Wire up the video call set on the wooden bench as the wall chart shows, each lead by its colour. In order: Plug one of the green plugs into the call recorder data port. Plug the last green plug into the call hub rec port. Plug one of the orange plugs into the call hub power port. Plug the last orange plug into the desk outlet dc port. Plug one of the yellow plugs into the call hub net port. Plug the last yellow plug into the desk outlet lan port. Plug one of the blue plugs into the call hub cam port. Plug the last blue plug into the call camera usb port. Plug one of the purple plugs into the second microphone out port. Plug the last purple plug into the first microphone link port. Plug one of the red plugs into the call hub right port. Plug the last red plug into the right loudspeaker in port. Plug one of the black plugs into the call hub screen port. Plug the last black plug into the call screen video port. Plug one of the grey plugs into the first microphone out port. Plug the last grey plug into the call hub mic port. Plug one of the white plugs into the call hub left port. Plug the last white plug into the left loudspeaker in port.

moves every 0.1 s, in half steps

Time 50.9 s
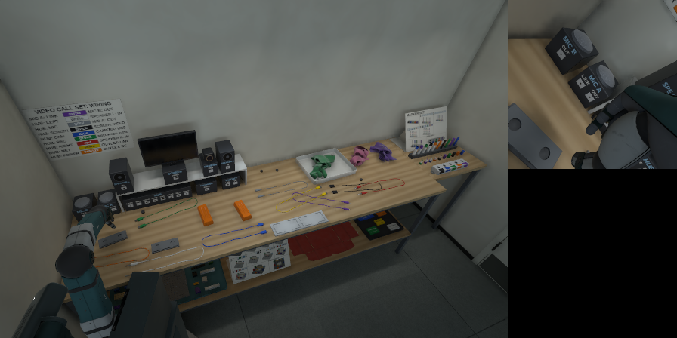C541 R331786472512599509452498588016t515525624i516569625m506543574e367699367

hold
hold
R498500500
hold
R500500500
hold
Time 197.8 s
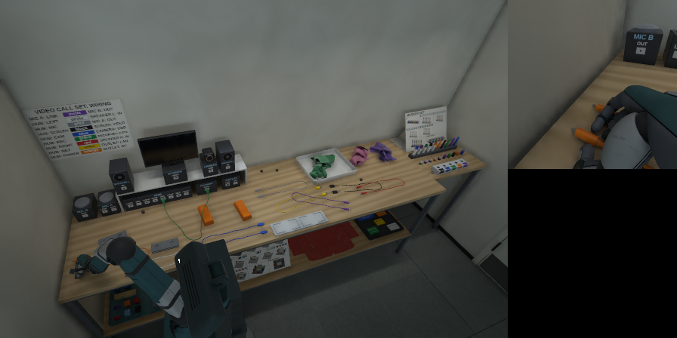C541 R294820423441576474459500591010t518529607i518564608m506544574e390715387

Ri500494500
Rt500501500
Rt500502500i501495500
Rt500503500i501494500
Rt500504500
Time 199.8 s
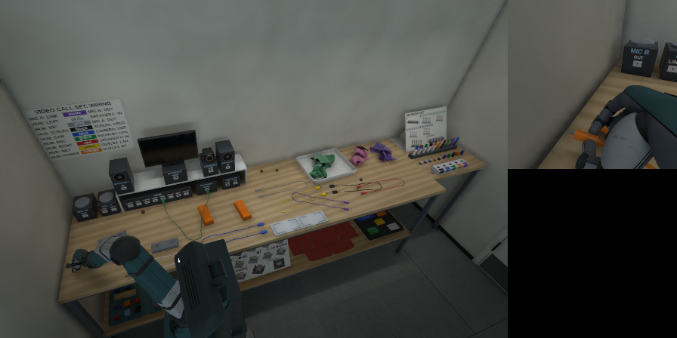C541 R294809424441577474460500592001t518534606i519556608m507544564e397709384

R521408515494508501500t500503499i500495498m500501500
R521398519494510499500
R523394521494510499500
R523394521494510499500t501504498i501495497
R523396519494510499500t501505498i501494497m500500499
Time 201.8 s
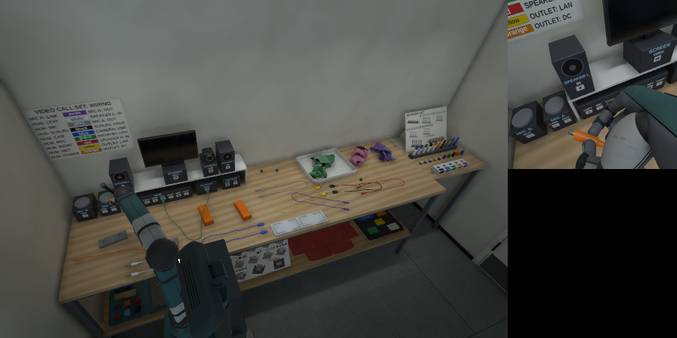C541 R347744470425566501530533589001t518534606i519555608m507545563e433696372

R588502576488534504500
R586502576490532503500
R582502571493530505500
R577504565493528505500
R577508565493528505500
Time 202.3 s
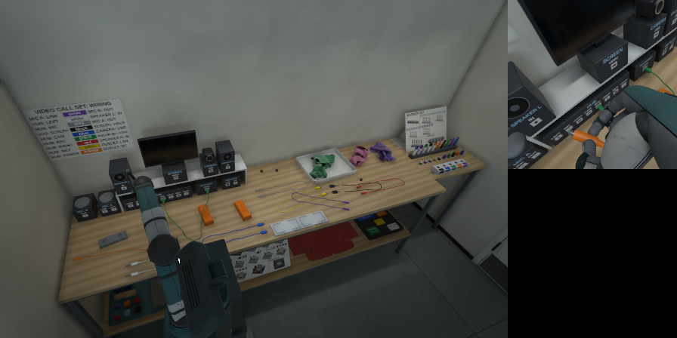C541 R367744489425564516552542574001t518534606i519555608m507545563e433697377

R579516569491530505500
R581528569491530505500
R579540567493528505500
R574556562495526505500
R570568558495524505500
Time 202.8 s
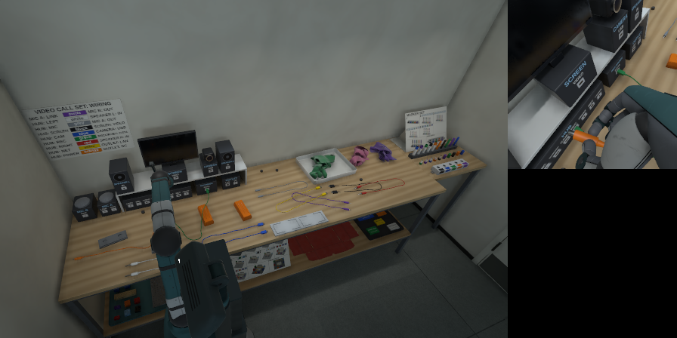C541 R386752506427562530566550555001t518534606i519555608m507545563e432699387

R562580549497520505500
R553588543496516503500
R546594537496514503500
R544598534498512502500
R541600532498512502500
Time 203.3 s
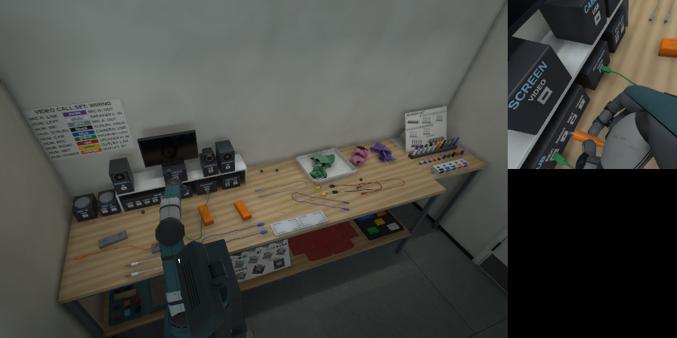C541 R398773517430561538572554544001t518534606i519555608m507545563e432704400

R541598532498512502500
R540598534498512502500
R538598537498512502500
R531594544498510502500
R524586549498508502500
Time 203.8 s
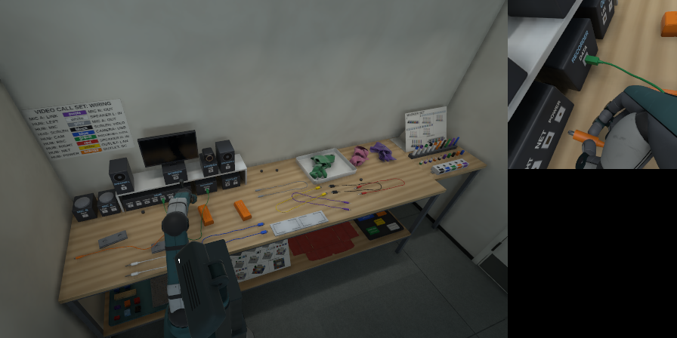C541 R408802528434560544575557535001t518534606i519555608m507545563e432713415

R510562551
R497534547
R494512529
Rt502507497i502492495
hold
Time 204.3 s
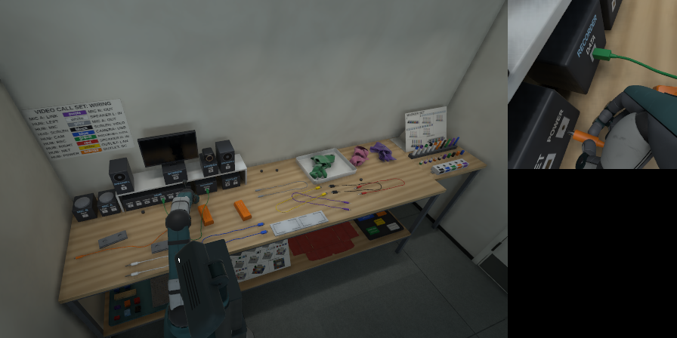C541 R408811537434560545575557533001t518534606i519555608m507545563e431722425

R502500500t501504499i500495497
Ri500495497
R501500504496500501500
R501500508492502499500
R500502510
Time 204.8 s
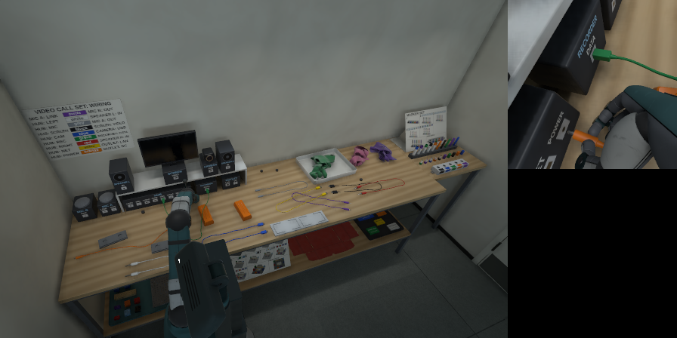C541 R409811538434561544575558531001t518534607i519555608m507545563e431723426

R498500510
R497498509
R499500506
R499500506
R497500507
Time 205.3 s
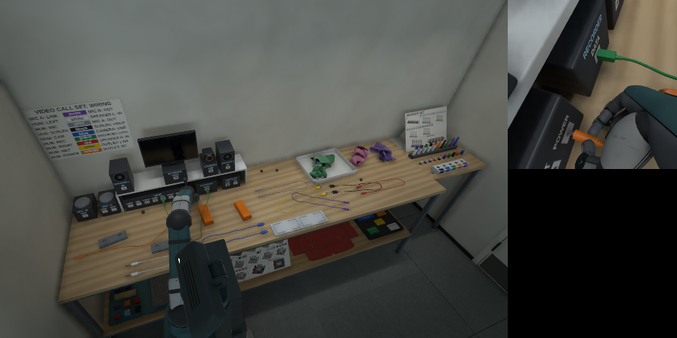C541 R408811540434562544575558531001t518534607i519555608m507545563e431724427

R497500505
R497500505500498500500t501505498i501494497
R497500505t501506497i501493496
R497500505t502507497
R497498505500500500500t502508497i502492495
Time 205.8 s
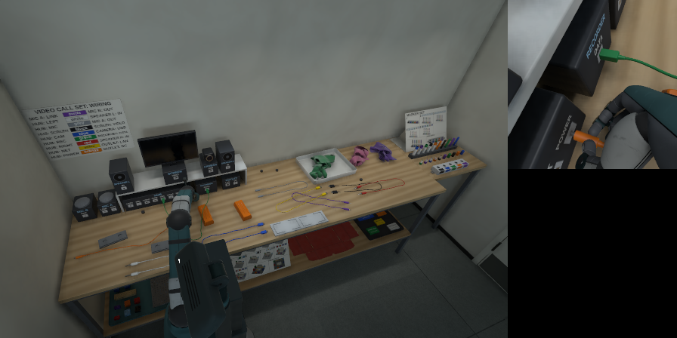C541 R408811541434562543575558531001t518534606i519555608m507545563e431725428

Ri502491494
Rt502509496
Ri502490494
Rt502511495i502489493
R497498507t502516492i502484489
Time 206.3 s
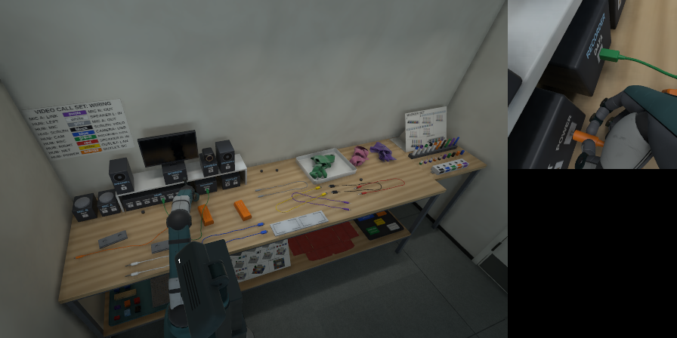C541 R408812541434562543575559530001t518534606i521556609m507545563e431725428

R493498507t503517491i500483487
R491498509i501483488
R494500511
R494498513
R494498515
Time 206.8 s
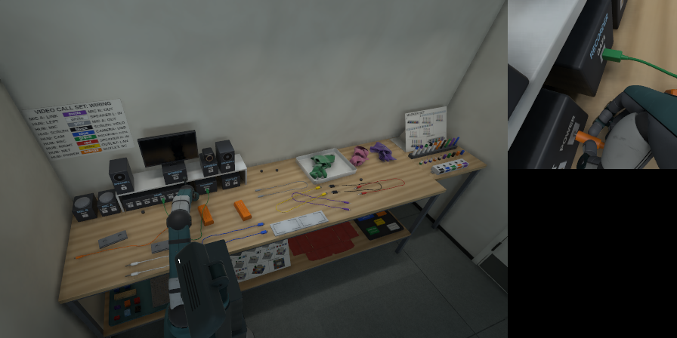C541 R407811542434562543575559531001t517535606i519556608m507545563e431726429

hold
hold
hold
hold
hold
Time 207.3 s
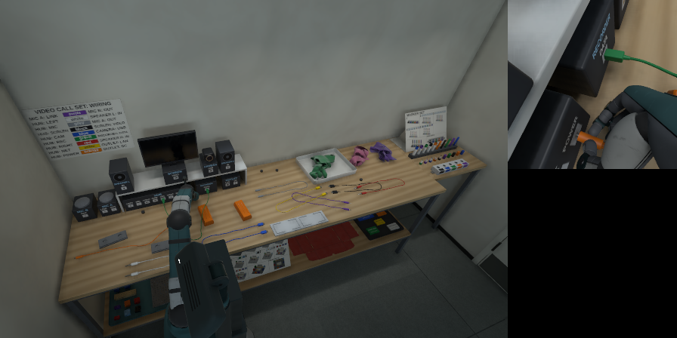C541 R407811543434562543575559531000t517535606i519555608m507545563e431727429

R495494509
R495490509
hold
hold
hold
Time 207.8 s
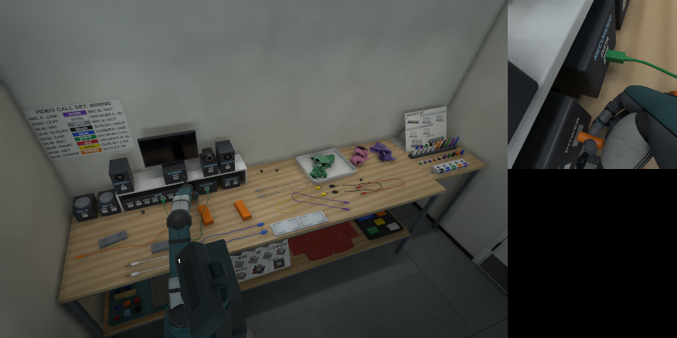C541 R407811543434562543575559530000t517535606i519556608m507545563e431727429

hold
R499496506
R501496508
R501498508
R501502508
R499504506
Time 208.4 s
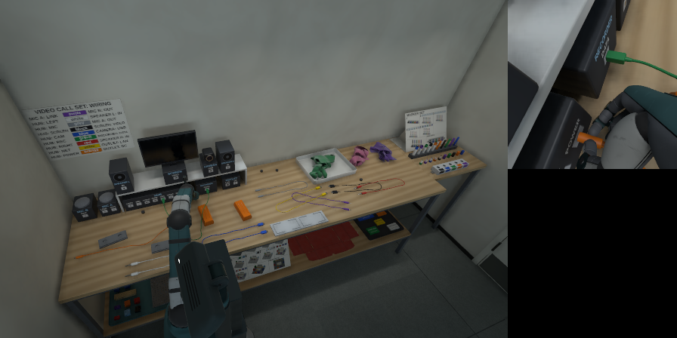C541 R407811543434562543575558531000t517535606i519555609m507545563e431727429

R497504505
R495506505
R495504505
R492504503
R492502503
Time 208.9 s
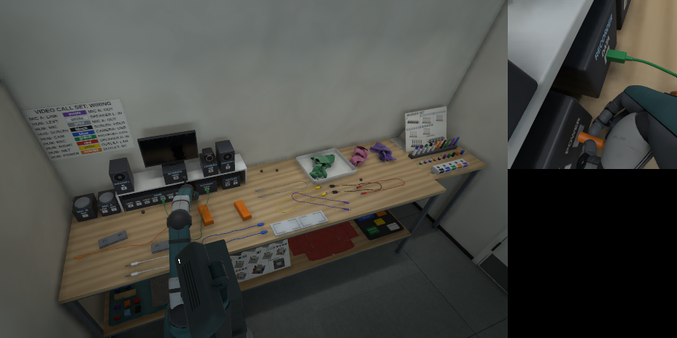C541 R407811543434562543575559531000t517535606i519556608m507545563e430727429

R492500503
R492498503
R493496505
R493494505
R495492505
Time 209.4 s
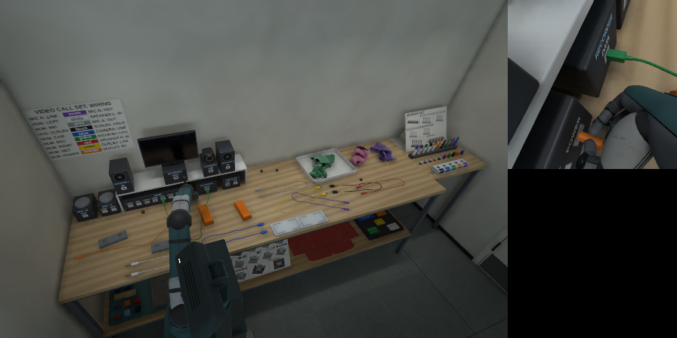C541 R407811543434562543575559530000t518535606i518556609m507545563e430727429

R497492507
hold
R499494506t504516492
hold
R497494507
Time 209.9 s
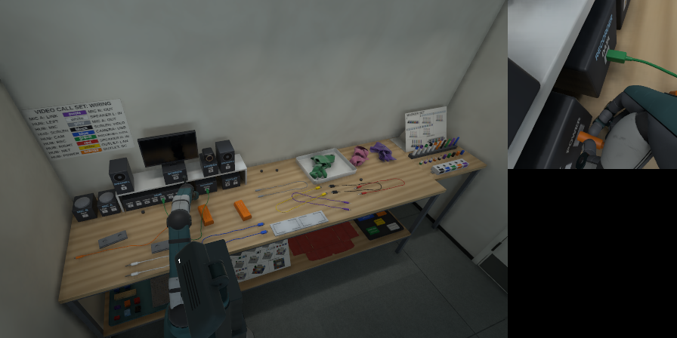C541 R407811543434562543575559530000t518535607i518556609m507545563e430727429

Rt503512494i503487491
R500498500t501504498i501495497
R501500496500500500500t500499500i500501500
Rt500497500i500503500
Rt499494500i499505500
Rt499489500i499513499m500499505
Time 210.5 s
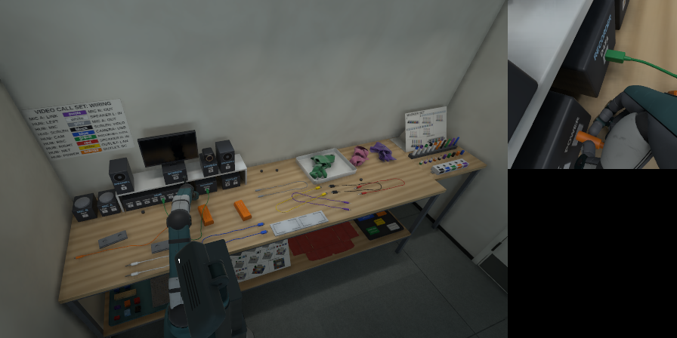C541 R407811543434562543575559530004t518533607i518558609m507545563e430727429

R501498496t499493500i499510499m500498507
R506490487t500498500i500506499m500499508
R509480476500502500500m500500506
R511472468i500499500m500501504
R513466464
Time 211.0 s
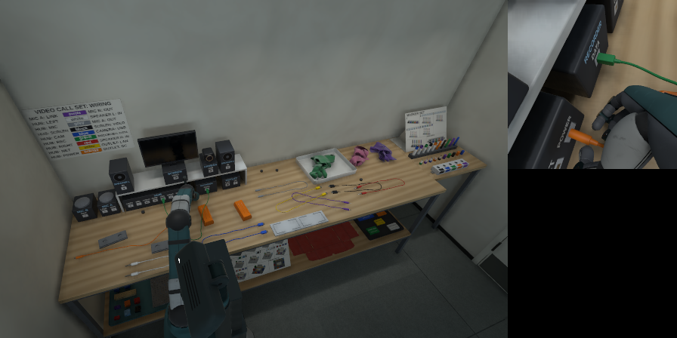C541 R409807539434562543575559530015t517526607i518568608m507543573e431722425

R515458455500502500500
R517452449m500500501
R515456453
R511466466
R505482481498500500500
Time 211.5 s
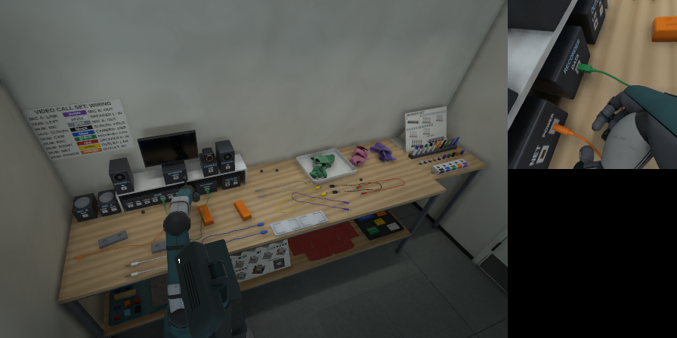C541 R412797527435562544576559529014t517526607i517567608m507544574e434711413

hold
hold
R500500500500500500500
R500500500
R495500497500498500500
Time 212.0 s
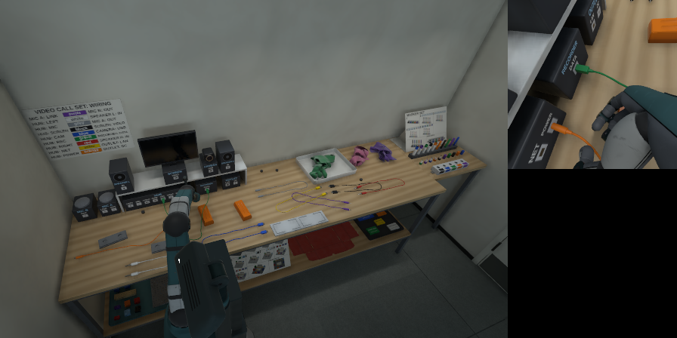C541 R413796526435562544576559529014t517526607i517567608m507544574e434711412

R471502480504490497500
R441502458507480495500
R423504445509472493500
R418504442509468491500
R414506440509468491500
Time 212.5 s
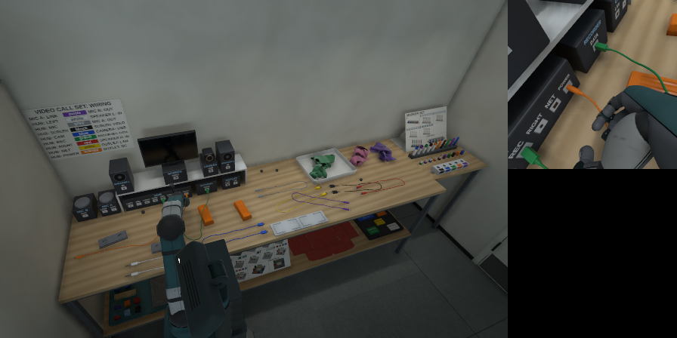C541 R396797514430563534571552549014t517526607i517567608m507544574e431707406

R410504439509468493500
R412504439511468492500
R412504439511466492500
R410504439511466492500
R410506439511466492500
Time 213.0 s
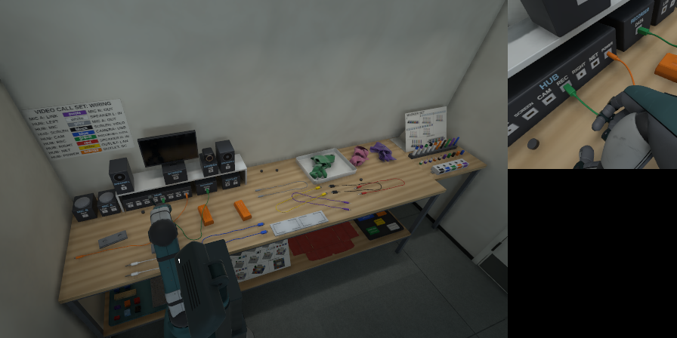C541 R374798497427566519556541573014t517526607i517567608m507544574e426704398

R410506439511466492500
R409504437511466494500
R408504437511466494500
R409504437513466494500
R410504439514466496500
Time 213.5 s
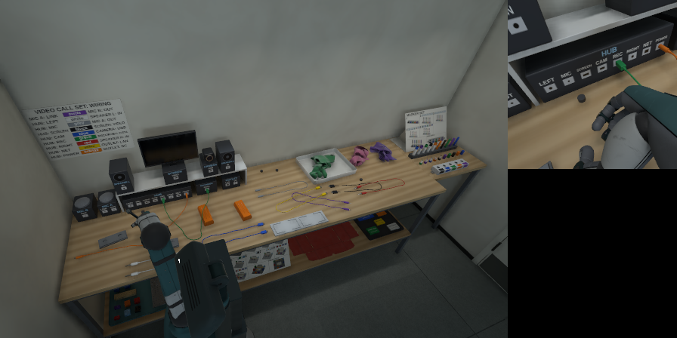C541 R353800483428569505535530589014t517526607i517567608m507544574e420703394

R409504437514466496500
R409506437514468496500
R409506437514468496500
R409506435514468496500
R409506435514468496500
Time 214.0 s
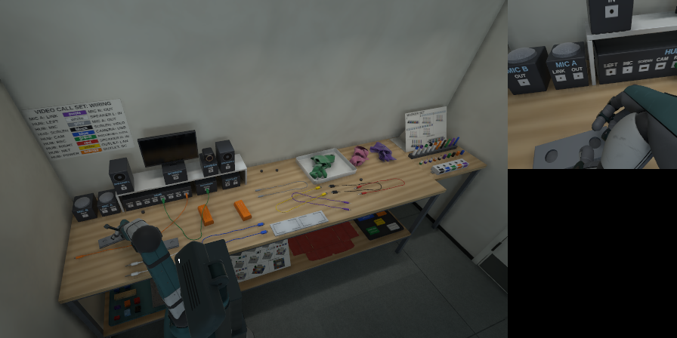C541 R328801465432573492504515599014t517526607i517567608m507544574e413704391

R411508437516468498500
R411508437516468498500
R411510437516470498500
R416516440514472498500
R441526456510480498500
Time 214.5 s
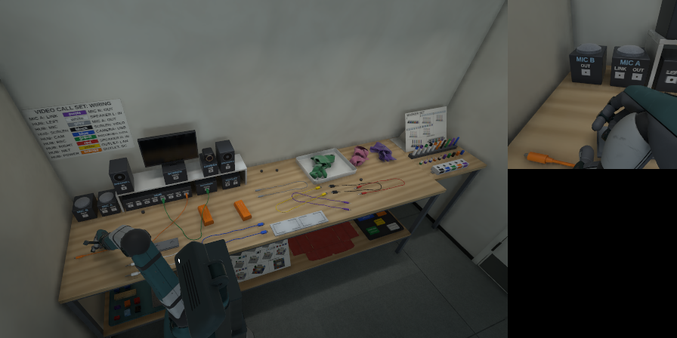C541 R307805449438577484477502597014t517526607i517567608m507544574e403708390

R466532477506490501500
R486522490
R495510495
R500500498500500500500
hold
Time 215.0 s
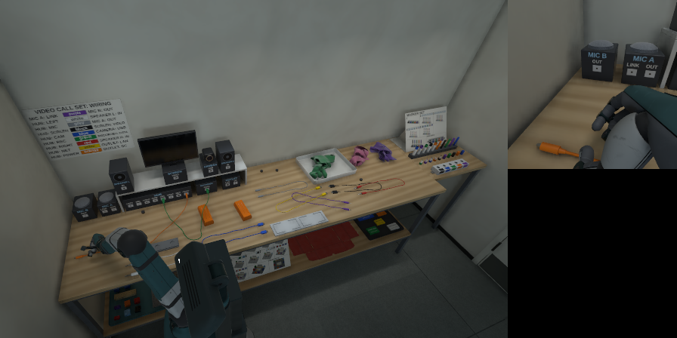C541 R304809447438577484475500597014t517526607i517567608m507544574e399711391

R496502499
R478510491500496500500
R457518484500494500500
R443526482500492500500
R442528480500492500500
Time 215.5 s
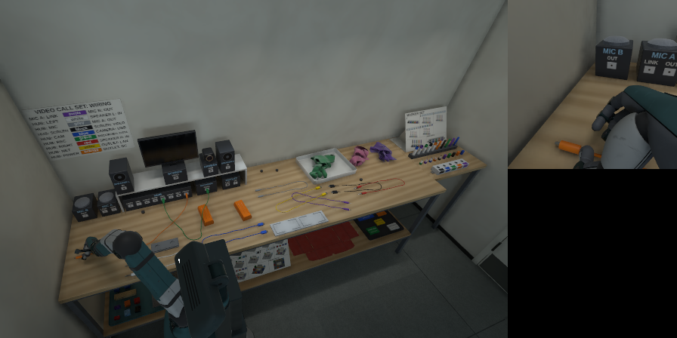C541 R295813444439577481470500595014t517526607i517567608m507544574e394714392

R459526484500494500500
R478524491
R491526497
R498526498
R500516500
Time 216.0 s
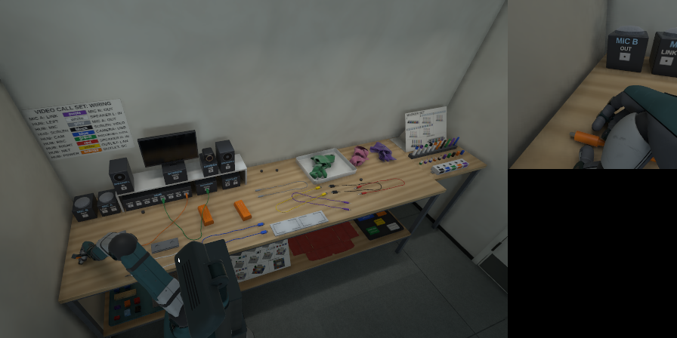C541 R290819442439577479468500595014t517526607i517567608m507544574e388720394

hold
R500500500
Rm499500500
Rt500505500i500495500
R500502500
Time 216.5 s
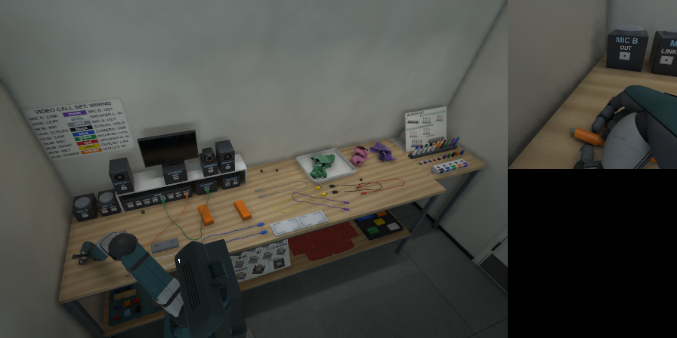C541 R290820442439577479468500595011t517528607i517565608m506543574e388720394

R500504500i500495500
Ri501495500
Rt500501500i501495500
Rt500502500i501495500
Rt500503500i500495500
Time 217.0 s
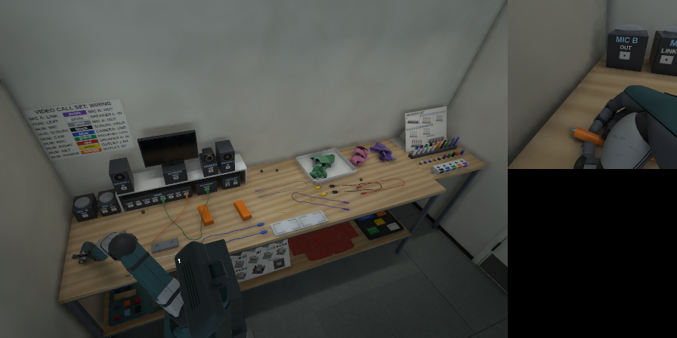C541 R290820442439577479468500595004t518532607i519558608m506543574e388720394

Rt500504500i500495500
Rt500504500i500500499
Rt500501498i500497498
Rt500504496i501494496m501500497
R500498500t501507495i502491495
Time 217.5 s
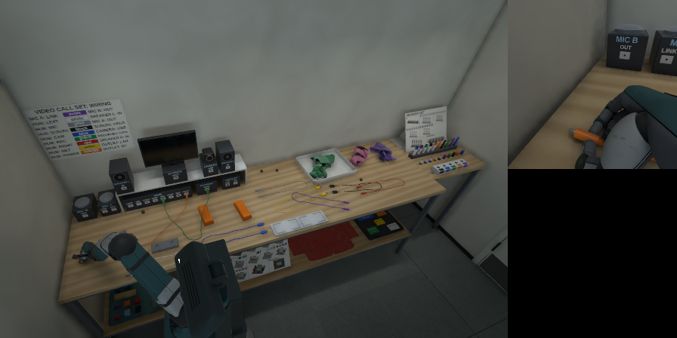C541 R290820442439577479468500595001t518534605i519556607m506543572e388720394

R500480500t500506497i501494497m500500497
R500460500t500503499i501496498m500500497
R500452500t500502500i500496499m500500497
R500456500m500500497
R498474500m500500497
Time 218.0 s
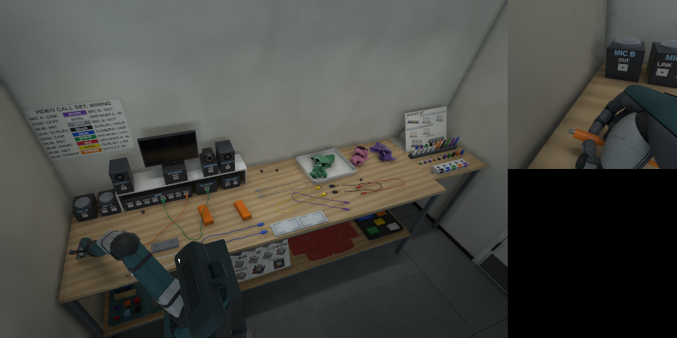C541 R290812442439577479468500595001t518534606i518556608m507544568e392716392

Rm500500497
hold
Rt500503498m500501498
R502494500
R504466501
R509434505
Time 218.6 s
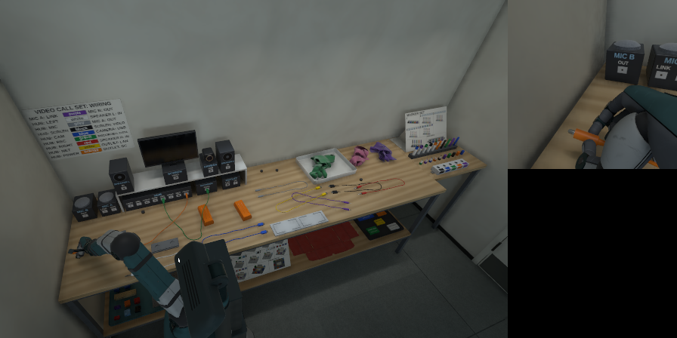C541 R290810442439577479468500595001t518534606i518556608m507544564e393715391

R513408506500502500500
R513398508500502500500
R513394508500502500500
R513392508500502500500
R516392510500504500500
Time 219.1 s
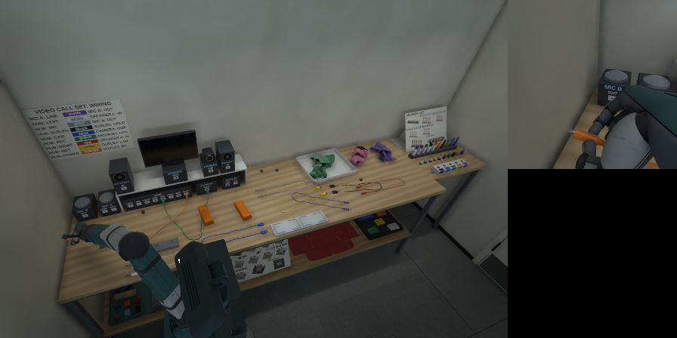C541 R294781444438576481470500595001t518534606i518556608m507545564e405706385

R520394511
R526396514500504500500
R535400519500506500500
R544404526500508500500
R551412531500510500500
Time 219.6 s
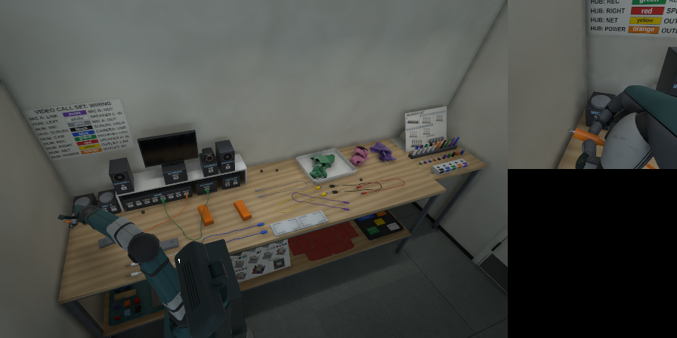C541 R302754449437576484475500597001t518534606i518556608m507545564e416700380

R560422537500512500500
R569428542500514502500
R578438545500516502500i501495497m500500499
R582446548500518500500t500504498
R585456552500518500500i501494497
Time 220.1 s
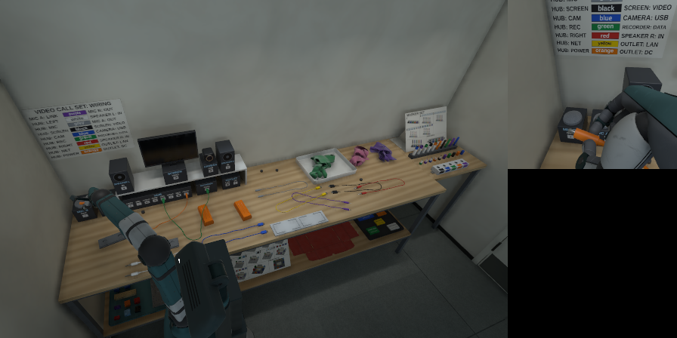C541 R319737459435575492487500599001t518534606i519556608m507545564e426697376

R587460554500520500500t501506497i502493496
R589462553500520500500
R589462553500520500500t501507496i501492495
R578468547500518500500
R565474539500514500500t501508496i501491495
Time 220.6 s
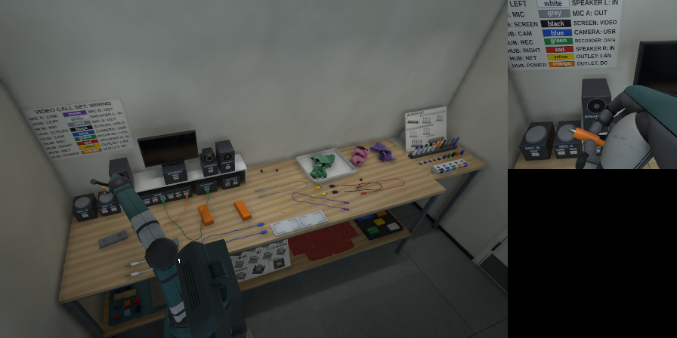C541 R342726473434575504506500600000t518535606i519556608m507545563e432696373

R538486525t501508497
Rt501507497i502492496
R505500503500500500500t500504499i501495498m500501499
Rt500503499i501496498m500501500
R502500502500500500500
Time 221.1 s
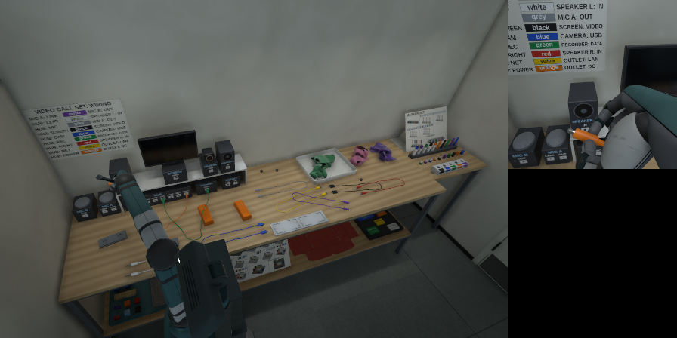C541 R347724476434575507510500600001t518534606i519556608m507545563e433696372

Rm500500501
hold
hold
hold
hold
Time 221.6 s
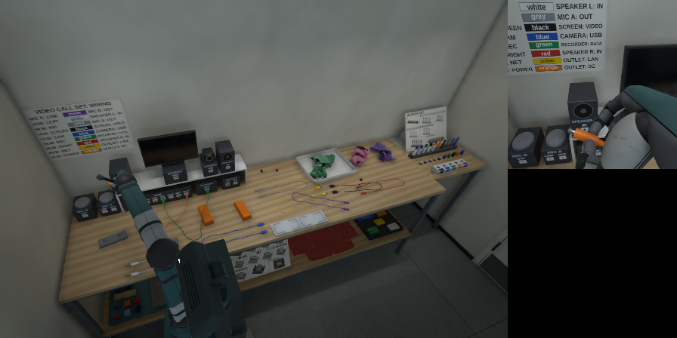C541 R347724477434575507510500600002t518534607i519556608m507545563e433696373

hold
B497500500
B489500500
R502500502 B478500500
B466500501
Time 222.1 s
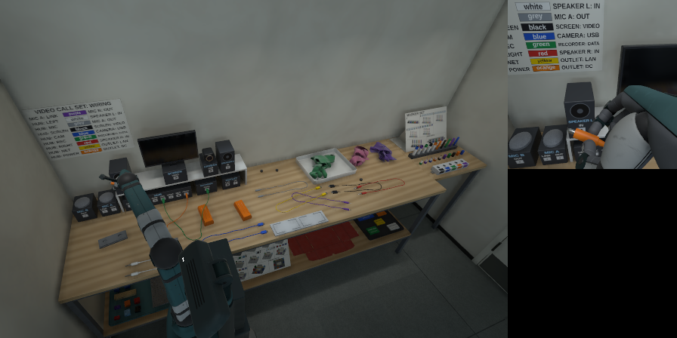C541 R350724477434575507510500600002t518534607i519556608m507545563e437696374

B455500501
B447500501
B440500500
B435500500
B432500501
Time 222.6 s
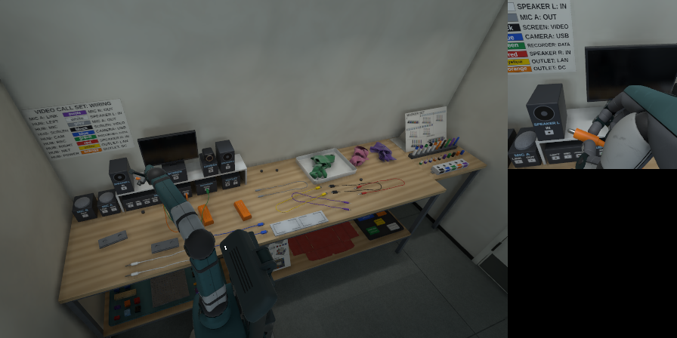C541 R378724487434575506509500600002t518534607i519556608m507545563e464696383

B433500501
B436500501
B440500501
B447500501
B455500501
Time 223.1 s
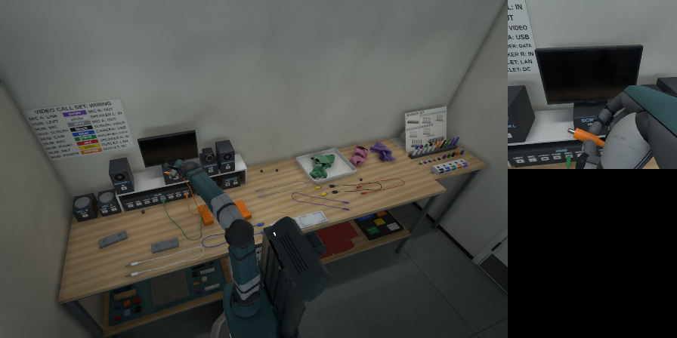C541 R409724498434575506509500600002t518534607i519556608m507545563e496696394

B466500500
B477500500
B489500500
hold
hold
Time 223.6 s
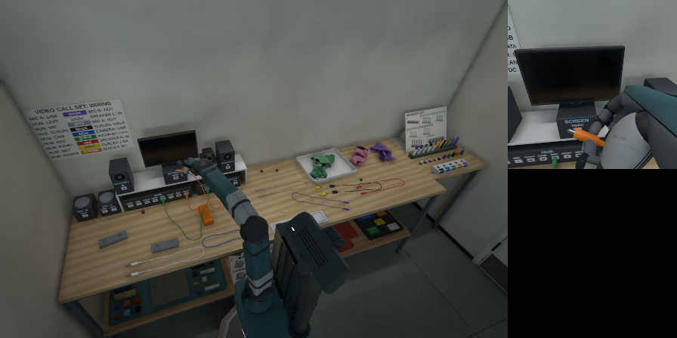C541 R419724501434575506509500600002t518534607i519556608m507545563e506696398

hold
hold
hold
hold
hold
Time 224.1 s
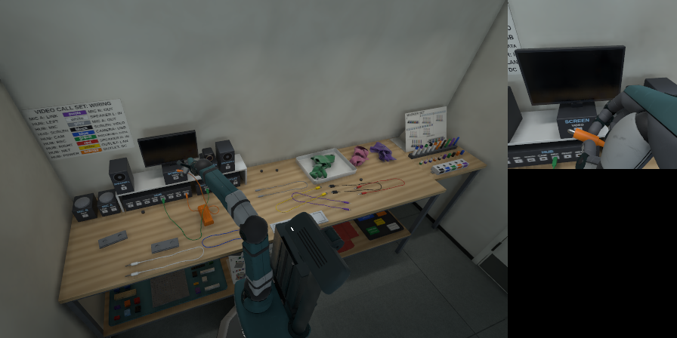C541 R419724501434575506509500600002t518534607i519556608m507545563e505696398

hold
hold
hold
Rt501504498
hold
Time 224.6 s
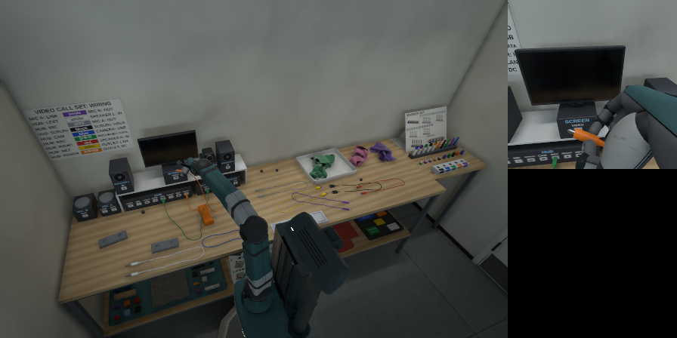C541 R419724501434575506509500600002t518534607i519556608m507545563e505696397

R514500510494508501500
R532500525484518504500
R553500541477528508500
R571500554473536508500
R582500562473540508500
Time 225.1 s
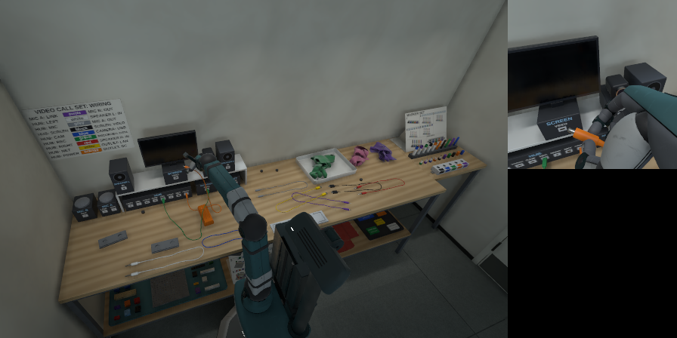C541 R427724507432573507524513596002t518534606i519556608m507545563e504696401

R585500564475540508500t501505498i500495498
R587502566477540508500t501506497i501494497
R589500567477540508500t501507497i501493497m500500499
R589500567479540507500t501508496i501492496
R589500565479538509500
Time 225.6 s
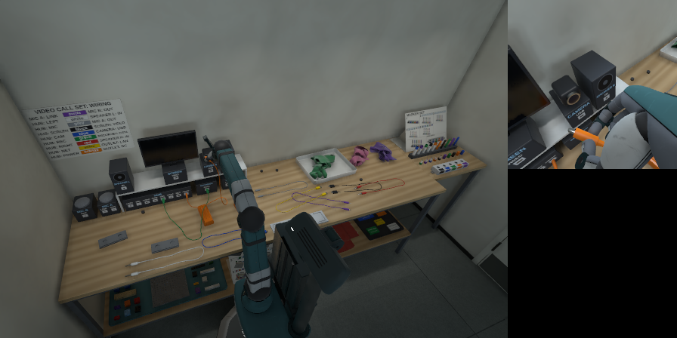C541 R450724526430570517556538574001t518534606i519555608m507545563e503699413

R582502558483536507500t501509496i502492495
R571506552485530506500
R564526549487528506500
R564550549487528506500t501507497i501493496
R559572544489524506500
